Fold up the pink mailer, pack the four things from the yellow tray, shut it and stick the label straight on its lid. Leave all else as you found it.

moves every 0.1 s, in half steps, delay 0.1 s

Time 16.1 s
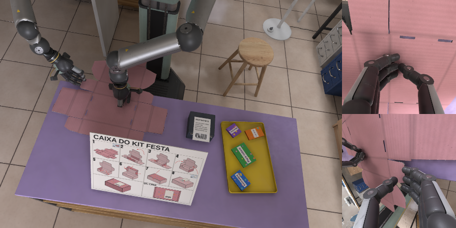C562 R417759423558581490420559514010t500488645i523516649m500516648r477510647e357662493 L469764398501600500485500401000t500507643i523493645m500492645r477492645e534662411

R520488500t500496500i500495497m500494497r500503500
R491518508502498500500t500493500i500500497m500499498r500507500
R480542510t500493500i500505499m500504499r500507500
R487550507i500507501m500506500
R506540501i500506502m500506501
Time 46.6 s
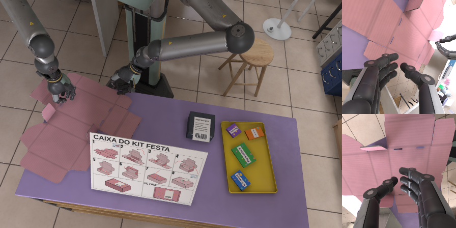C562 R412741385499600500538501592004t500488645i523509646m500510647r477509646e373640442 L466736400446584490416445495004t500512645i523490647m500490646r477490647e572644399

hold
hold
hold
hold
hold
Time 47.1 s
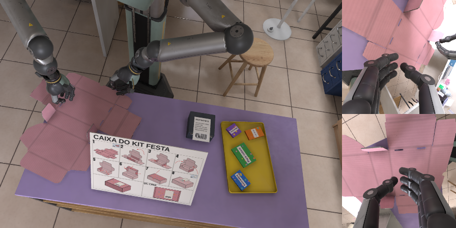C562 R410741384500600500538500592004t500488645i523509646m500510647r477509646e373640442 L465736400446584490416446495004t500512645i523490647m500490646r477490647e572644399

hold
R498516502 L472514534504500497500
R496534503 L446530568507498497500
R496542503 L434538580509498496500
R496540501 L438536577509498496500e389520454
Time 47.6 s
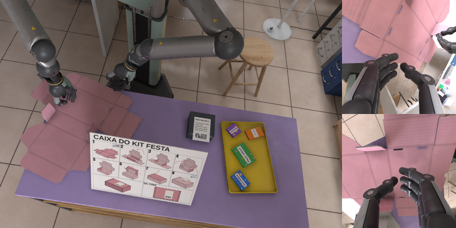C562 R410746384500600500538500592004t500488645i523509646m500510647r477509646e373643441 L458741409448585493415447493004t500512645i523490647m500490646r477490647e563646393

R501540504 L440536579507498497500
R501538504 L440536579507498497500
R500538502 L440536581509498496500
R500540502 L439538575509498496500
R498542502 L433550556
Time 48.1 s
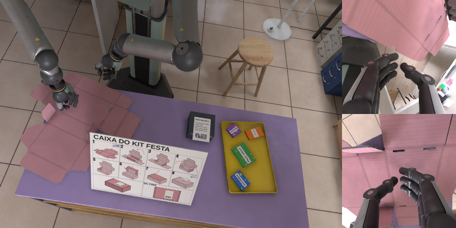C562 R410757384500600500538500592004t500488645i523509646m500510647r477509646e375650440 L442751430451587499413452487004t500512645i523490647m500490646r477490647e532654385

R498538502 L435558533e418550508
R500534502 L458538516
R502524502 L489512504
R503514504
hold
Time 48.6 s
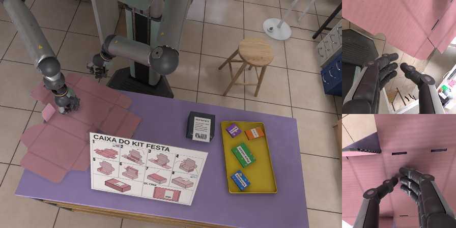C562 R410765384500600499538501592003t500489645i523509646m500509646r477509646e377655439 L431761436452588500413453486004t500512645i523490647m500490646r477490647e514664386

R503512504
Rt500499501i500501501r500501501
Rm500501501
L500498500
Rr500502501 L500496498
Rt500498501i500502501 L502496498
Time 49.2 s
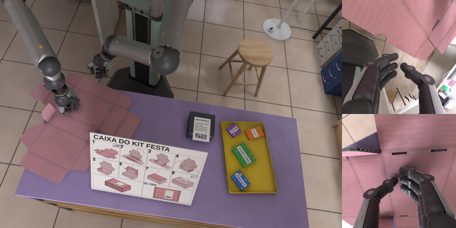C562 R410765384499600499538501592003t500489645i523509646m500509646r477509646e377656439 L431761436452588500413453486004t500512645i523490647m500490646r477490647e514664386

L502498498
Rm500502501
hold
hold
R503514504r500503501 L497528505489502506500
R503516504 L493554505478504510500
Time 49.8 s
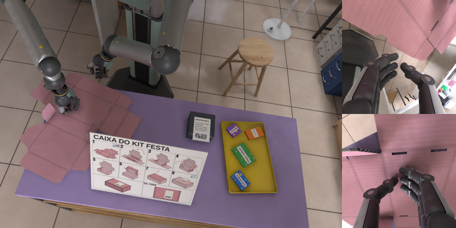C562 R410765384499600499538501592003t500489645i523509646m500509646r477509646e377656439 L431760435452588500413453486004t500512645i523490647m500490646r477490647e514664386

R503518506t500497501 L493542493479504508500
R503518507i500503501 L490512478487504505500
L494488479
Rt500497502 L498468488496500503500
Ri500503502 L500454490493500503500i500501499e500468492
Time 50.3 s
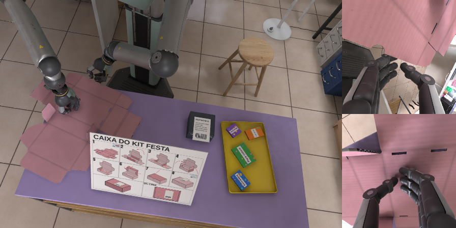C562 R410765384499600499538501592003t500489644i523509646m500509646r477509646e377656439 L429767433447584490416446496004t500512645i523489647m500490646r477490647e514670387

Rm500503502r500504502 L500448482485500505500e498464492
R503520507i500504502 L496450470479502508500i500504498e505466493
L492454457475504509500
Rm500505502 L490466441477506507500i500507497
Rr500506502 L493480432482508503500i500507497
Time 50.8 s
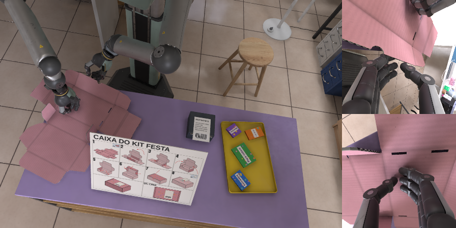C562 R410765384499600499539502592003t500488645i523509646m500508646r477508646e377656439 L428754426441578479420441506004t500512645i523487648m500490646r477490647e516661385

Ri500505502m500505502r500506502 L500494429488510502500i500506497e556492497
Rm500505502 L509504429492512500500e569504499
Ri500505502m500505502r500505502 L514510434496510499500i500503499
L514514444497510496500i500499501e547502501
L513520451498508492500i500497502e533510504
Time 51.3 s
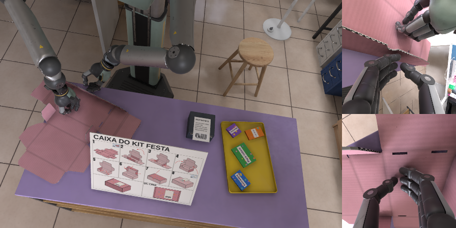C562 R410765384499600498539502592003t500489645i523509646m500509646r477510646e377656439 L428753410439576478421441518004t500512645i523496643m500490646r477490647e528659385

L511526453504508487500i500494503e515502501
Ri500505502 L510530455511512482500i500493504
Ri500506502 L508528460517514474500i500491505
Ri500506503m500506502 L508528460523514471500i500485507
Rm500505502 L507534462525514471500i500480509m500498501
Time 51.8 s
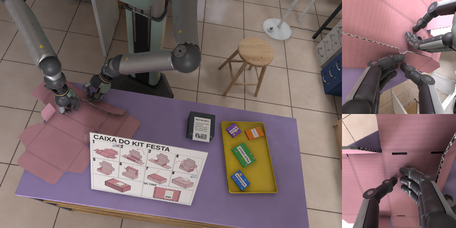C562 R410765384499600498539502592006t500487646i523510647m500510647r477511647e377656439 L432759400447584490416451524003t500512645i523504639m500491645r477490647e530657385

Rt500501500i500504502 L506534468520510476500i500474512m500496503
Rt500502500 L503532475513504483500i500468516m500493504
Rt500503499m500503501r500503501 L502534477508500488500i500463517m500491505
Rt500504499 Li500459518m500489505
Rr500502501 Lt500498500i500454519m500488506
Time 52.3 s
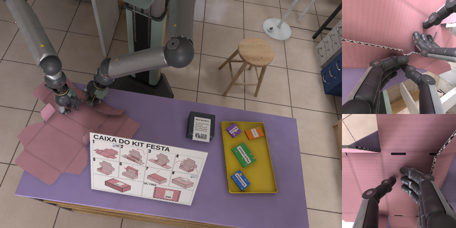C562 R410765384499600497539503592009t500484646i523510647m500511647r477511647e377656439 L433760398460591505412460526000t500513645i523510634m500497644r477490647e523653384

Rt500505499m500503501 Li500450519m500487506
Rt500506499 Lt500497499i500446518m500485506
Rt500507498m500502501r500502501 Lt500498499i500443518m500484506
Rt500507498 Lt500499499i500441517m500483506
Rr500502501 L502536477505498493500i500438516m500482506
Rt500505498r500502501 Li500437515m500482506
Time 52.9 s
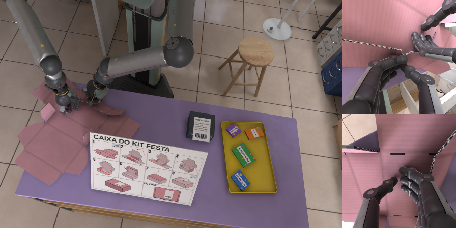C562 R410765384499600498538502592003t500489645i523509646m500510646r477510646e377656439 L432760398460591505412460527000t500511645i523508636m500494645r477490647e523653384

Rt500503499 Lm500482506
Lm500482506
Rt500500501i500508503r500504502
Rt500499500r500505502 L508540476
Rt500498500i500509503m500506502 Lm500482506
Lm500482505
